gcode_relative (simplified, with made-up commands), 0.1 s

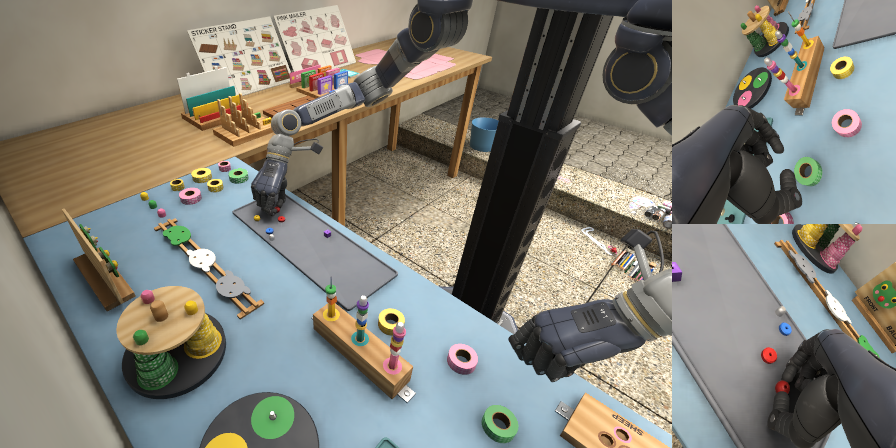R 443 -392 805, 3 1 -100, 89 45 3, 5, tips 17 31 106, 18 58 108, 6 43 74, -9 40 66, -21 39 59. L 471 319 942, 1 -2 -100, -66 75 -2, 11, tips 18 -29 106, 17 -65 108, 7 -44 74, -10 -40 66, -22 -39 60. Base. Camera 907 356 1444, -53 -58 -62, -74 67 0

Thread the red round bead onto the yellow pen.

T1 G91 G1 X-0.1 Y-0.2 Z3.3 A0.0 B0.0 C0.0 S1.6
T1 M100 (thumb) 0.4 1.1 0.1
T1 M100 (index) 0.6 -1.5 -0.3
T2 G91 G1 X0.0 Y0.0 Z0.0 A0.0 B0.0 C0.0 S10.8
